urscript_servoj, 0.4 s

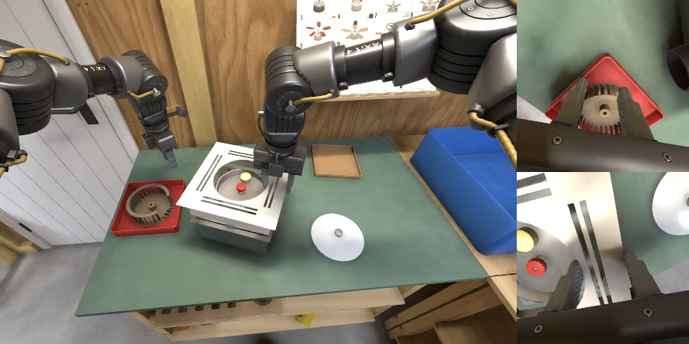R joints 111 4 -115 95 -65 18 17, 512 -47 192, 0 0 -100, -28 -96 0, 49. L joints 101 18 -127 60 -65 26 -97, 659 277 137, 0 0 -100, -79 -62 0, 37. Torso joints 772. Base. Head 0 47. Camera 130 0 648, 68 0 -73, 0 -100 0
servoj([1.9286, 0.0678, -2.0068, 1.6606, -1.1345, 0.3224, 0.2933]) # right
rq_move(142) # right
servoj([1.7653, 0.3081, -2.2178, 1.0446, -1.1349, 0.4488, -1.6976]) # left
rq_move(169) # left
set_torso([0.772])
set_base([0.000, 0.000, 0.0000])
set_head([0.0012, 0.8192])

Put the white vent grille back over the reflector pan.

servoj([1.8827, 0.0602, -2.0256, 1.6450, -1.1175, 0.2827, 0.2856]) # right
rq_move(112) # right
servoj([1.7646, 0.3074, -2.2184, 1.0426, -1.1347, 0.4500, -1.6985]) # left
set_base([0.000, 0.000, -0.0001])
